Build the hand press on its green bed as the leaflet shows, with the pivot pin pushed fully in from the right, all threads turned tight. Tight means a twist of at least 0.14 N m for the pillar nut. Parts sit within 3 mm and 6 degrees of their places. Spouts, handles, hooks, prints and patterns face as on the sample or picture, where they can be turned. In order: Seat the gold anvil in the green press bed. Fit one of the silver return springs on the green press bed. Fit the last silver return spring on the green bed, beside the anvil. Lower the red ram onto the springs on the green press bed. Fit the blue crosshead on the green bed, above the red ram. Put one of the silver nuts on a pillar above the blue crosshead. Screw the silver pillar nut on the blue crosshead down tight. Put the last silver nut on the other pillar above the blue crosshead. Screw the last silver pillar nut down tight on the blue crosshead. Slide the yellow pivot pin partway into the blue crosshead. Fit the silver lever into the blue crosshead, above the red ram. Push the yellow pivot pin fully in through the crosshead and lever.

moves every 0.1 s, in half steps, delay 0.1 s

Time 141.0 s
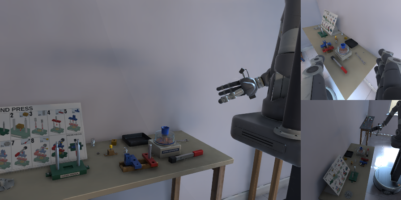C512 R596554556415547525526495596152t500408676i530590678m500590678r470590678e639437490

hold
R500494500
R500482500e500484500
R500468500e500466503
R500456500e500456500
R500448500e496454492
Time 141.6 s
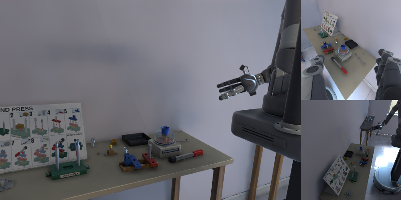C512 R596549556415547526526495596152t500408676i530590678m500590678r470590678e638433489

R498452499e497456495
R498458499e500458500
R500460500e502460501
R502458501e500460500
R500460500e500460500
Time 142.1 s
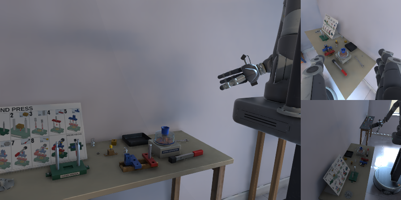C512 R596535556415547526526495596152t500408676i530590678m500590678r470590678e638419488

R500468500e504464508
R500484500e507474514
hold
hold
hold
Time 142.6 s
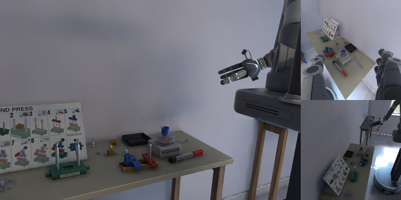C512 R596531556415547525526495596152t500408676i530590678m500590678r470590678e639413490

hold
R500498500
B500500502
B500500508
B500500517
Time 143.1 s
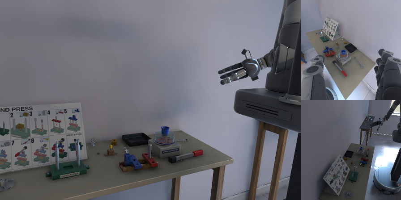C512 R596531556415547525526495596152t500408676i530590678m500590678r470590678e639414490

B500500526
B500500534
R499500499 B500500541
B500500548
B500500554
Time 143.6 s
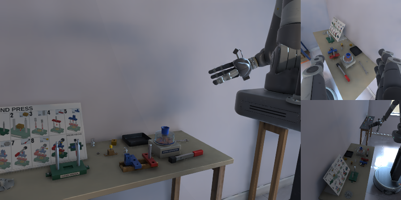C512 R582531551413547515514495599152t500408676i530590678m500590678r470590678e633414490

B500500560
B500500566
R497498500 B500500571
B500500575
R499500498 B500500577
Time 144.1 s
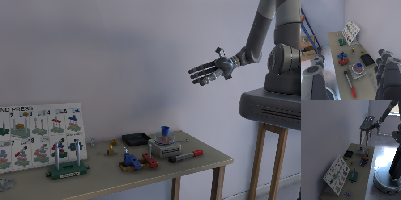C512 R556530536412547493489495599152t500408676i530590678m500590678r470590678e622413490

B500500579
B500500580
B500500581
B500500582
B500500580
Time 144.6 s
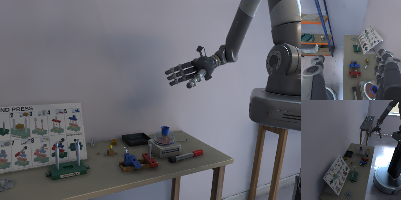C512 R531530509418547466459495591152t500408676i530590678m500590678r470590678e608413485

B500500578
B500500574
B500500571
B500500566
B500500561
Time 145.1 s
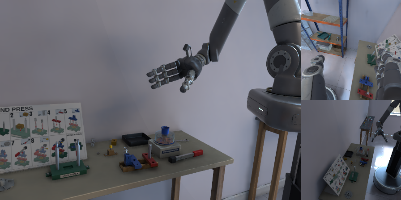C512 R517530478432547444435495576152t500408676i530590678m500590678r470590678e596413477

B500500555
R500500502 B500500548
B500500541
B500500533
B500500525
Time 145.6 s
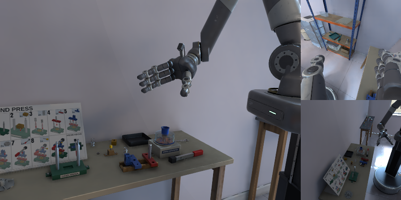C512 R512531456443547432422495562152t500408676i530590678m500590678r470590678e590413470

R501500502 B500500517
B500500509
B503500503
B512500500
R498500499 B525500499
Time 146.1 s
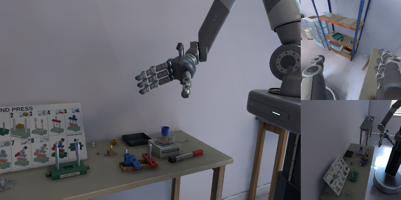C512 R511530451446547430419495559152t500408676i530590678m500590678r470590678e588414467

B538500499
B548500499
B555500499
B559500499
B561500499
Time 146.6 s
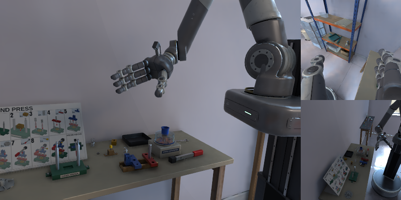C512 R486530448446547430419495559152t500408676i530590678m500590678r470590678e567414464

B560500499
B556500500
B549500500
B539500500
B528500499
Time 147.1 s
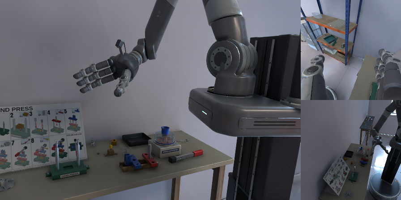C512 R456531443446547430419495559152t500408676i530590678m500590678r470590678e535414459

B515500500
B504500498
B499500493
B499500485
B500500476
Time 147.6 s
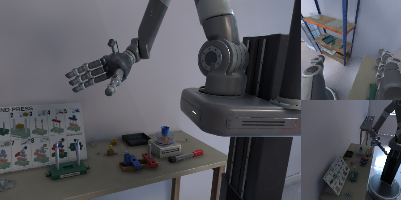C512 R451530444445547431420495560152t500408676i530590678m500590678r470590678e528414459

R497500501 B500500468
B500500461
B500500454
R500500502 B500500448
B500500442
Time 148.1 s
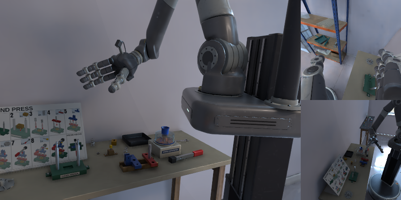C512 R454530461436547440430495571152t500408676i530590678m500590678r470590678e532413464

B500500436
R502500500 B500500431
B500500427
B500500424
B500500422
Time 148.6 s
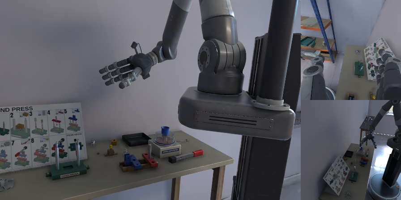C512 R467530493421547461453495588152t500408676i530590678m500590678r470590678e543414474

B500500420
B500500419
B500500419
B500500419
B500500420
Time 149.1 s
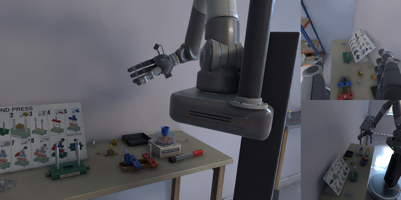C512 R488530519413547484479495598152t500408676i530590678m500590678r470590678e554414479

B500500422
B500500426
B500500430
B500500434
B500500439
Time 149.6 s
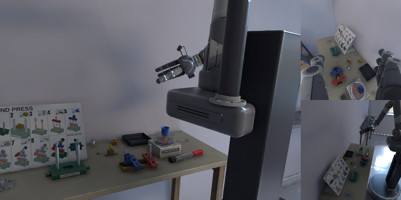C512 R516530539412547509508495600152t500408676i530590678m500590678r470590678e568414481

B500500445
B500500452
B500500458
B500500465
B500500473
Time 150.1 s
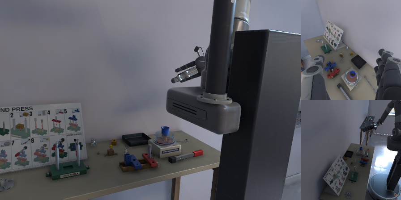C512 R537530547416547526527495596152t500408676i530590678m500590678r470590678e578414481

R498500499 B500500481
B500500489
R497500500
hold
hold
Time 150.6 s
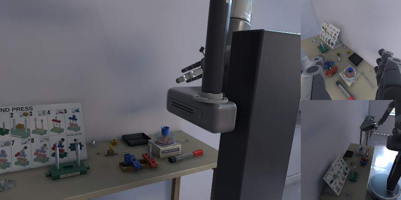C512 R542530549417547530532495595152t500408676i530590678m500590678r470590678e581414480

hold
R492504504500496497500t500505500i500494500m500494500r500494500
R482508507499490494500t500512500i500488500m500488500r500488500
R473514510499484492500i500489500m500489500r500489500
R468518513498480489500t500510499i500490499m500490499r500490499
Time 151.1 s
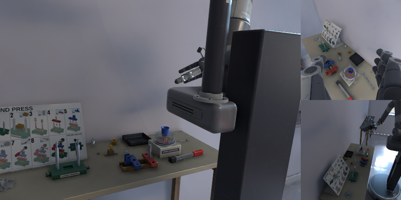C512 R540532549417549526527495596143t500415677i530581679m500581679r470581679e580414481

R462520514500478487500t500508499i500490499m500490499r500490499
R456524515499476484500t500507500i500489500m500489500r500489500
R454524515500474483500t500506500i500488500m500488500r500488500
R453526517502474484500t500507500i500488500m500488500r500488500
R455526517502474484500t500508500i500488500m500488500r500488500
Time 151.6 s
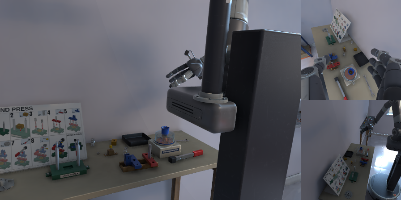C512 R528538553421561506503493600116t500426676i530565678m500565678r470565678e577417489

R455526517502474484500t500508499i500488500m500488500r500488500
R455526517502474484500t500509499i500488500m500488500r500488500
R454528515504474485500t500509500i500488500m500488500r500488500
R454530515505474486500t500510500i500488500m500488500r500488500
R453530517506476485500t500511500i500488500m500488500r500488500
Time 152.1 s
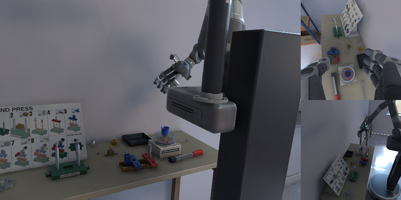C512 R516546557431571488476493597087t500437676i530548678m500548678r470548678e571422500

R451530516506476485500t500511500i500488500m500488500r500488500
R450532513506474485500t500511500i500490500m500490500r500490500
R452534514508474486500t500512500i500495500m500495500r500495500
R454534515508474486500t500512500i500496500m500496500r500496500
R454534515510474487500t500512500
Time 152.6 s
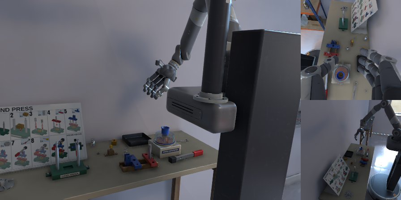C512 R503556561446581477452493587058t500453676i530534678m500534678r470534678e561429509

R454534515510474487500t500507500i500499500m500499500r500499500
R454534515510474487500t500507498i500495499m500495499r500495499
R452536514511474488500t500503500i500499500m500499500r500499500
R453538513513474490500t500506499i500497500m500497500r500497500
R453538513513474490500t500513498i500495499m500495499r500495499
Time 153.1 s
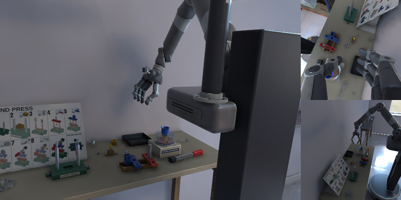C512 R490566565463589472430493571044t500463675i530530678m500530678r470530678e548438517

R452538514513474490500t500501500i500501500m500501500r500501500
R452540514513476490500t500499501i500503500m500503500r500503500
R453540513514476491500
R453540513515474494500t500498501
R453542513515474494500
